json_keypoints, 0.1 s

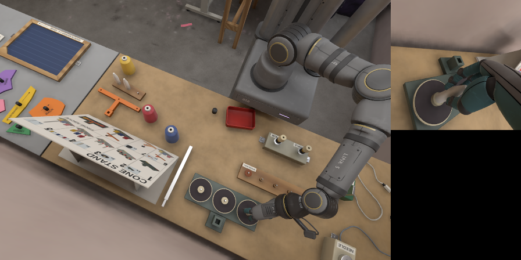R 551 116 77, 0 0 -100, 53 -85 0, 5, tips 9 31 103, 24 48 105, 3 49 104. Base. Camera 620 -101 761, -35 -10 -93, -40 91 5
{"arm": {"points": [551.1, 116.0, 196.7, 544.5, 126.3, 76.6, 557.9, 104.9, 76.7], "thumb": [9.1, 30.6, 103.1], "index": [23.9, 47.9, 104.6], "middle": [2.8, 49.0, 104.5]}, "base": [0.0, 0.0, 0.000]}

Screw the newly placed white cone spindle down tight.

{"arm": {"points": [552.4, 116.0, 196.4, 547.3, 124.3, 76.4, 557.8, 107.3, 76.5], "thumb": [19.3, 56.5, 90.1], "index": [16.2, 30.9, 96.1], "middle": [3.7, 39.8, 100.0]}, "base": [0.1, 0.0, 0.000]}
